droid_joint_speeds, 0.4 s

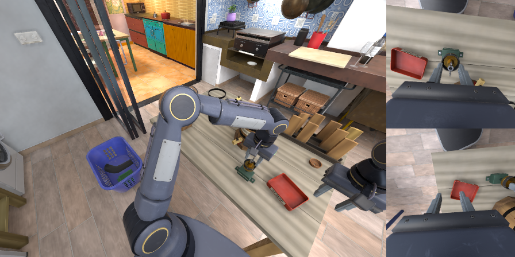R joints -16 4 -7 104 -20 76 32, 377 -234 210, 0 0 -100, 30 96 0, 44. L joints -19 42 21 83 -32 72 33, 466 -10 134, 0 0 -100, 29 96 0, 39. Torso joints 440. Base. Camera 43 40 657, 62 36 -70, 50 -86 0

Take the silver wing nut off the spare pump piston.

[0.00, 0.00, 0.00, 0.00, 0.00, 0.00, 0.00, 0.60, 0.00, 0.01, 0.00, 0.00, 0.00, 0.00, 0.00, 1.00, 0.000, 0.000, 0.000, 0.000]
